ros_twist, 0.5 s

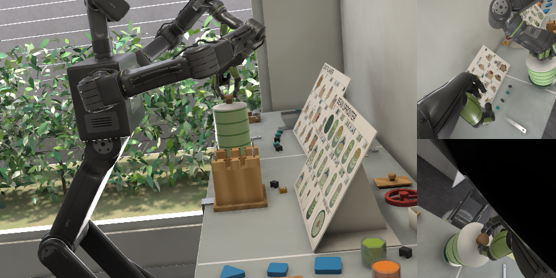R 410 14 253, 0 1 -100, -100 4 0, 26, tips 15 24 125, 24 65 126, 6 65 126, -10 40 66, -21 39 60. L 442 259 376, -1 0 -100, -87 50 1, 14, tips 17 -27 106, 17 -67 107, 7 -43 74, -10 -40 66, -21 -39 59. Base. Camera 488 -1761 583, -9 96 -26, 99 6 -13

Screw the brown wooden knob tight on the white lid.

right_twist: {linear: {x: 0.001, y: 0.000, z: -0.005}, angular: {x: -0.01, y: 0.00, z: -1.52}}
right_gripper: {position: 0.008}
right_thumb: {thumb_x: 0.006, thumb_y: 0.059, thumb_z: -0.023}
right_index: {index_x: -0.005, index_y: -0.029, index_z: -0.011}
right_middle: {middle_x: -0.001, middle_y: -0.027, middle_z: -0.012}
right_ring: {ring_x: 0.000, ring_y: -0.002, ring_z: -0.009}
right_little: {little_x: 0.003, little_y: 0.002, little_z: -0.011}
left_twist: {linear: {x: 0.000, y: -0.001, z: 0.000}, angular: {x: 0.00, y: 0.00, z: 0.00}}
left_gripper: {position: 0.014}
left_thumb: {thumb_x: 0.000, thumb_y: 0.000, thumb_z: 0.000}
left_index: {index_x: 0.000, index_y: 0.000, index_z: 0.000}
left_middle: {middle_x: 0.000, middle_y: 0.000, middle_z: 0.000}
left_ring: {ring_x: 0.000, ring_y: 0.000, ring_z: 0.000}
left_little: {little_x: 0.000, little_y: 0.000, little_z: 0.000}
cmd_vel: {linear: {x: 0.000, y: 0.000}, angular: {z: 0.000}}
